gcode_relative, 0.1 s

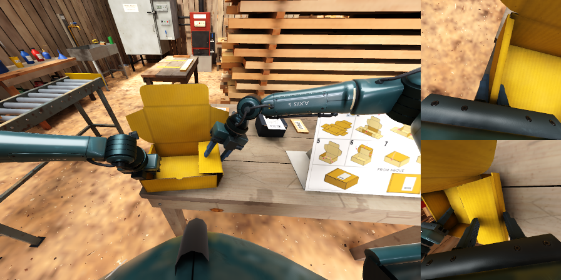R 448 -51 81, -1 45 -89, -1 -89 -45, 51. L 444 184 19, 37 0 -93, -1 -100 -1, 9. Base. Camera 113 -7 450, 75 -6 -66, -9 -100 0

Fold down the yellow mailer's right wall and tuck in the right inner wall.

T1 G91 G1 X-0.2 Y2.5 Z-3.9 A-4.6 B-0.1 C0.0 S51.2
T2 G91 G1 X0.0 Y0.0 Z0.0 A0.0 B0.0 C0.0 S6.6
